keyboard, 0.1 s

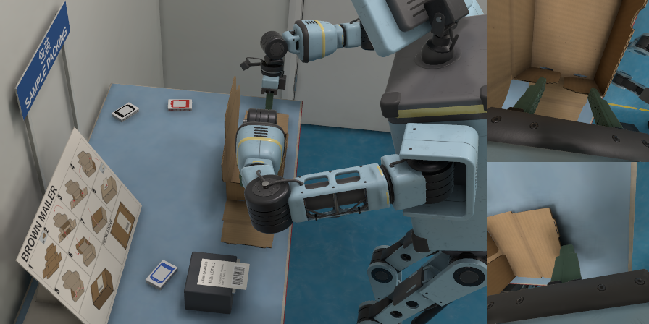R 121 1414 1724, -3 97 -26, 12 26 96, 0. L 80 1355 1348, 0 100 1, 99 0 -14, 70. Base. Camera 1435, 2 69 72, 100 -3 0

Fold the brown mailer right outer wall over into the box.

R> a1 r4 s5 k4 L> z2
